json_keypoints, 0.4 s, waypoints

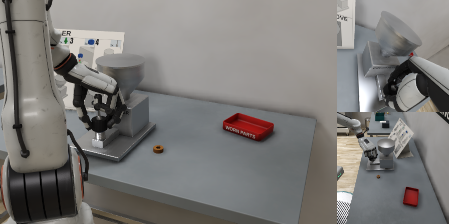R 422 290 93, -1 -1 -100, 90 -44 0, 35, tips 22 38 177, 34 94 178, 8 95 177, -15 61 80, -31 59 72. Base. Camera -225 -498 566, 71 58 -40, 64 -77 1
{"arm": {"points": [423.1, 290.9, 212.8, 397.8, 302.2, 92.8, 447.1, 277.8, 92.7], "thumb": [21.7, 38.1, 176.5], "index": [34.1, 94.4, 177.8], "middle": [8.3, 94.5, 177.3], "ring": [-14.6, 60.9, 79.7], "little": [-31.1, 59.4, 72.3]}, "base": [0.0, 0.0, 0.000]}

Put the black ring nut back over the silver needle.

{"arm": {"points": [422.3, 290.2, 205.0, 402.5, 293.7, 85.0, 442.2, 286.2, 85.0], "thumb": [23.3, 50.3, 174.1], "index": [32.9, 86.5, 175.8], "middle": [8.2, 90.0, 175.9], "ring": [-14.9, 61.4, 79.4], "little": [-30.3, 58.8, 72.4]}, "base": [-0.1, 0.0, 0.000]}
